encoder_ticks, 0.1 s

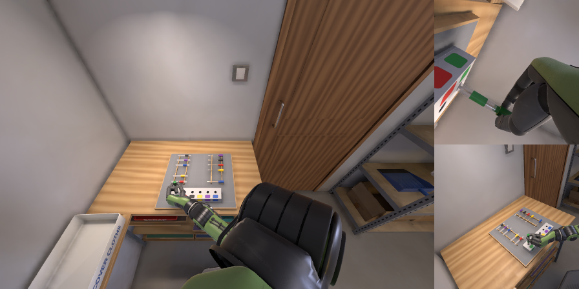R joints -18 5 102 4 -81, 493 -222 129, 81 -58 -7, 59 81 5, 3, tips 15 33 125, 16 60 125, 7 43 71, -10 40 63. Torso joints 800. Base. Head -51 44. Camera 102 -64 759, 45 -56 -69, -78 -63 0
1847,2100,3209,2092,1127,3,15,33,125,16,60,125,7,43,71,-10,40,63,800,0,0,2048,1469,2548

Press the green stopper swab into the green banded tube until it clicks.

1848,2098,3205,2095,1121,0,16,38,123,16,55,124,7,43,71,-10,40,63,800,0,0,2048,1469,2548
